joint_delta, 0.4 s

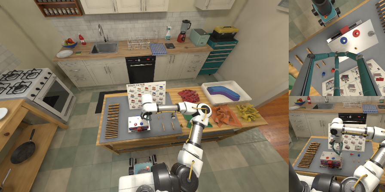R joints 101 39 -86 127 102 -94 58, 459 -75 164, 0 0 -100, 87 50 0, 9, tips 0 -12 199, 8 5 200, -9 5 200. Torso joints 345. Base. Camera 87 -15 1003, 60 -7 -80, -11 -99 0

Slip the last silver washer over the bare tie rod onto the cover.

R490497492502481507502491t500506498i492495497m508495497 B500500500
